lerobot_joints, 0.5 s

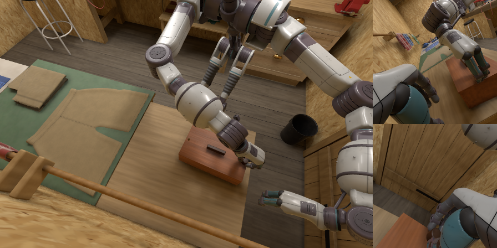R joints 113 -11 -88 68 99 -58 -29, 615 446 920, 0 0 -100, -23 97 0, 14, tips 21 39 153, 34 73 154, 8 73 154. L joints 109 71 -78 62 138 -83 -84, 728 590 978, 7 -25 -97, -31 92 -26, 35, tips 21 -30 154, 30 -85 155, 6 -86 155. Torso joints 396. Camera 974 356 1690, -40 -27 -88, -59 81 2
{"right_j1.pos": 113.2, "right_j2.pos": -10.7, "right_j3.pos": -87.8, "right_j4.pos": 68.1, "right_j5.pos": 99.4, "right_j6.pos": -57.6, "right_j7.pos": -29.4, "right_grip.pos": 12, "right_thumb_x.pos": 20.9, "right_thumb_y.pos": 38.7, "right_thumb_z.pos": 153.0, "right_index_x.pos": 33.7, "right_index_y.pos": 72.6, "right_index_z.pos": 154.1, "right_middle_x.pos": 7.7, "right_middle_y.pos": 73.4, "right_middle_z.pos": 153.8, "left_j1.pos": 108.9, "left_j2.pos": 70.9, "left_j3.pos": -77.5, "left_j4.pos": 62.2, "left_j5.pos": 137.7, "left_j6.pos": -83.2, "left_j7.pos": -83.9, "left_grip.pos": 29, "left_thumb_x.pos": 21.1, "left_thumb_y.pos": -30.2, "left_thumb_z.pos": 153.7, "left_index_x.pos": 30.1, "left_index_y.pos": -85.2, "left_index_z.pos": 154.9, "left_middle_x.pos": 5.7, "left_middle_y.pos": -85.9, "left_middle_z.pos": 155.0, "t1.pos": 396.3}

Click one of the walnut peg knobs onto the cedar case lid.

{"right_j1.pos": 113.2, "right_j2.pos": -10.7, "right_j3.pos": -87.8, "right_j4.pos": 68.2, "right_j5.pos": 99.4, "right_j6.pos": -57.7, "right_j7.pos": -29.3, "right_grip.pos": 18, "right_thumb_x.pos": 20.6, "right_thumb_y.pos": 34.0, "right_thumb_z.pos": 153.3, "right_index_x.pos": 34.1, "right_index_y.pos": 77.6, "right_index_z.pos": 154.5, "right_middle_x.pos": 7.6, "right_middle_y.pos": 78.6, "right_middle_z.pos": 154.3, "left_j1.pos": 108.8, "left_j2.pos": 71.0, "left_j3.pos": -77.5, "left_j4.pos": 62.3, "left_j5.pos": 137.7, "left_j6.pos": -83.1, "left_j7.pos": -83.9, "left_grip.pos": 29, "left_thumb_x.pos": 21.0, "left_thumb_y.pos": -30.3, "left_thumb_z.pos": 153.7, "left_index_x.pos": 29.9, "left_index_y.pos": -85.6, "left_index_z.pos": 155.0, "left_middle_x.pos": 5.8, "left_middle_y.pos": -86.1, "left_middle_z.pos": 154.6, "t1.pos": 396.3}
